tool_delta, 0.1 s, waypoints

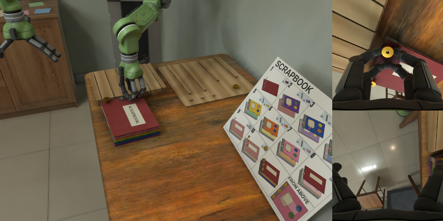R -491 456 918, 0 100 0, 100 0 4, 126, tips 18 -100 127, 18 103 129, -18 101 129, -18 -103 128. L -130 598 914, 0 100 0, 70 0 -72, 18, tips 19 17 146, 18 -18 146, -18 -4 144, -18 6 143. Base. Camera 654, 0 59 81, 100 0 0

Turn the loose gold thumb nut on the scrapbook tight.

R500500500t500499499i500500500m500501500r500500500 L500501500500500497484t499480491i503528487m500521488r500480489 B500500500
